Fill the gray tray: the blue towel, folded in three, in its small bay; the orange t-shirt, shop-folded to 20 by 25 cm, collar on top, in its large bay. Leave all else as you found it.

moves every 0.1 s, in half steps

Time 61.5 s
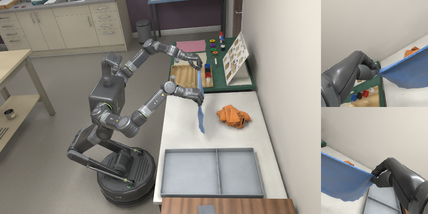C538 R527741571535593513594466491000t515540625i522552626m507551627r488547622l472549609e427737527 L536741664535594500406535501000t515456624i522452625m502446627r488453622l473451609e454722730

hold
hold
hold
hold
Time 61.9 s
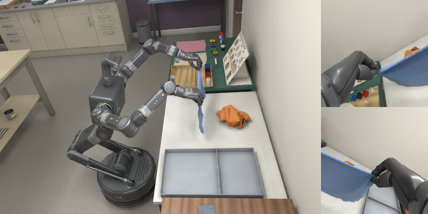C538 R527741571535593513594466491000t515540625i522552626m507551627r488547622l472549609e427737527 L536741664535594500406535501000t515456624i522452625m502446627r488453622l473451609e454722730

hold
hold
hold
hold
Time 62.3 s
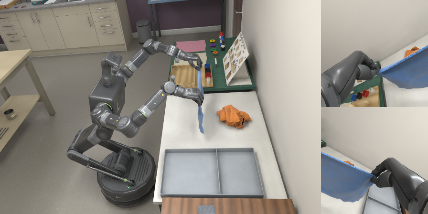C538 R527741571535593513594466491000t515540625i522552626m507551627r488547622l472549609e427737527 L536741664535594500406535501000t515456624i522452625m502446627r488453622l473451609e454722730

hold
hold
hold
hold
